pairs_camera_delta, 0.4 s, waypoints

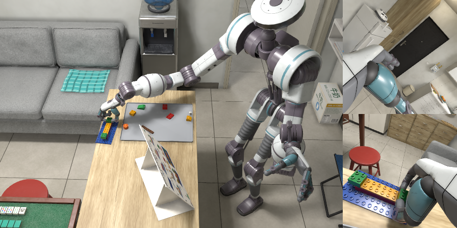R -385 48 2255, -3 85 53, -99 -10 11, 13, tips 24 34 133, 26 80 135, 9 55 79. L 412 253 1328, -71 59 -40, -70 -49 52, 119, tips 21 14 152, 30 -130 154, 6 -130 154. Base. Camera 1616, 0 -73 -68

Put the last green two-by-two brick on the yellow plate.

R: position x=+0 y=+4 z=+3 rotation rx=+0.5 ry=+0.1 rz=+0.5 grip=-13 thumb thumb_x=+0 thumb_y=+7 thumb_z=-3 index index_x=+1 index_y=-10 index_z=-4 middle middle_x=+0 middle_y=+0 middle_z=+0 | L: position x=+0 y=+0 z=+0 rotation rx=+0.3 ry=+0.3 rz=-0.2 thumb thumb_x=+0 thumb_y=+0 thumb_z=+0 index index_x=+0 index_y=+0 index_z=+0 middle middle_x=+0 middle_y=+0 middle_z=+0 | base forward=+0 left=+1 turn_left=+0.0
